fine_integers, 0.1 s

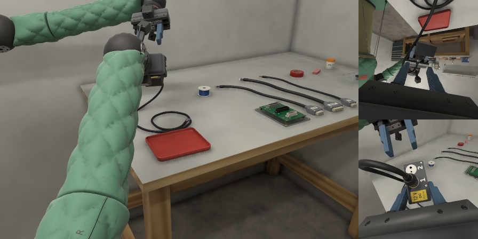R 852 -46 175, 67 57 -46, 69 -72 11, 50. L 885 19 249, -55 -71 -44, 74 -66 15, 44. Camera 431 -714 417, 54 72 -44, 79 -61 -1
85200,-4561,17480,-22515,-9965,-14268,4979,88493,1880,24938,21237,8314,-12228,4440

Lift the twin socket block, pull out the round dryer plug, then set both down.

85195,-4579,17518,-22495,-9956,-14281,3979,88465,1744,24866,21333,8263,-12268,4440
